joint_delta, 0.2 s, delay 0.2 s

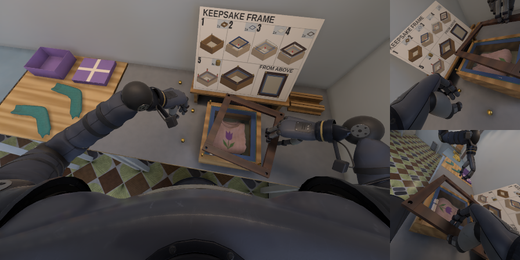R joints -30 40 25 129 83 -78 -56, 304 -288 937, 6 10 -99, 41 90 12, 21, tips 16 27 124, 24 64 126, 7 64 126, -10 43 56, -22 42 51. L joints 28 35 -49 129 35 -78 20, 407 57 953, 0 0 -100, -71 71 0, 12, tips 15 -33 125, 21 -60 126, 4 -60 125, -13 -61 121, -27 -63 109. Torso joints 779. Base. Head 0 66. Camera 110 0 1467, 41 0 -91, 0 -100 0

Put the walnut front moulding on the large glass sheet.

R583540423458523483476485t503530489i497481493m498484492r500500500l500500500 L500500500500500500500501t500500500i500500500m500500500r500500500l500500500 B500500500 E501500
